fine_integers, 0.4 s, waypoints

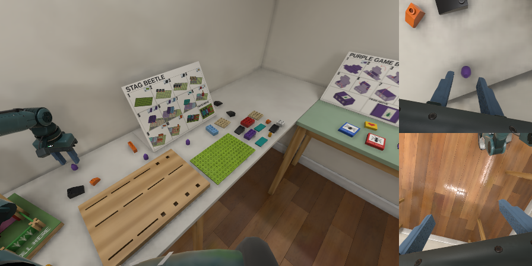R 270 -388 281, 1 1 -100, 0 100 1, 110. L 398 629 52, 0 0 -100, -38 93 0, 40. Base. Camera 110 22 582, 72 20 -66, 27 -96 0
27048,-38827,28138,-24,31305,93,11000,39769,62889,5162,-6026,30801,-53,3972,0,0,0

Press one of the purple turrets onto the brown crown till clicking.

27064,-38804,28156,-26,31310,89,11000,39739,62913,1552,-6004,30790,-41,3317,-5,-1,1
